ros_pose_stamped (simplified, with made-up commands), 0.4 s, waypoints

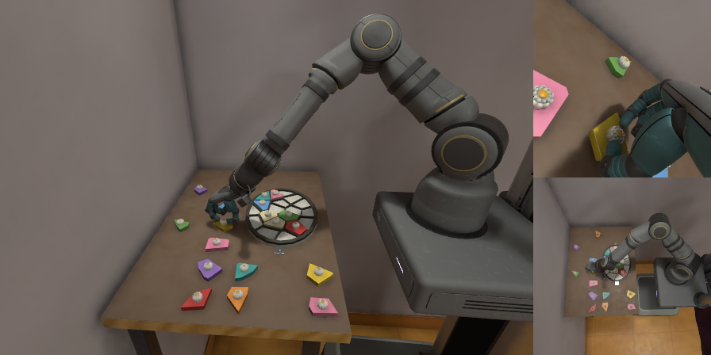R 554 -39 863, 0 0 -100, 96 -28 0, 11, tips 14 22 91, 15 55 92, 5 36 62. Base. Camera 383 513 1289, 9 -88 -47, -99 -10 -1
pose: {position: {x: 0.5540, y: -0.0393, z: 0.8628}, orientation: {x: 0.800, y: 0.599, z: 0.002, w: 0.000}}
gripper: {position: 0.0106}
thumb: {thumb_x: 0.0140, thumb_y: 0.0224, thumb_z: 0.0906}
index: {index_x: 0.0148, index_y: 0.0550, index_z: 0.0921}
middle: {middle_x: 0.0050, middle_y: 0.0362, middle_z: 0.0623}
base: {forward: 0.0000, left: 0.0000, turn_left: 0.000}

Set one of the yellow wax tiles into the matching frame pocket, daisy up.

pose: {position: {x: 0.5540, y: -0.0395, z: 0.8591}, orientation: {x: 0.800, y: 0.599, z: 0.003, w: 0.001}}
gripper: {position: 0.0050}
thumb: {thumb_x: 0.0142, thumb_y: 0.0237, thumb_z: 0.0906}
index: {index_x: 0.0150, index_y: 0.0476, index_z: 0.0922}
middle: {middle_x: 0.0050, middle_y: 0.0362, middle_z: 0.0624}
base: {forward: 0.0001, left: -0.0002, turn_left: 0.000}
